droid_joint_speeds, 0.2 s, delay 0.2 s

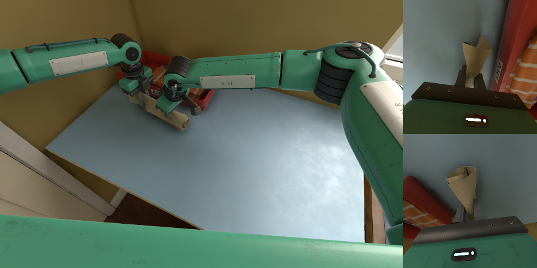R joints 87 4 -102 84 -99 59 22, 590 155 52, 16 28 -95, -87 49 0, 17. L joints 87 43 -99 87 91 -78 -75, 646 259 48, -2 -4 -100, 87 -49 0, 17. Torso joints 556. Base. Head 4 54. Camera 129 7 577, 58 4 -81, 7 -100 0

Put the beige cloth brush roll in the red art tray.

[0.00, 0.00, 0.00, -0.06, 0.06, -0.05, -0.13, 0.90, 0.00, -0.03, -0.02, -0.07, 0.04, -0.01, -0.01, 0.90, 0.050, 0.000, 0.000, 0.00, 0.00, 0.00]
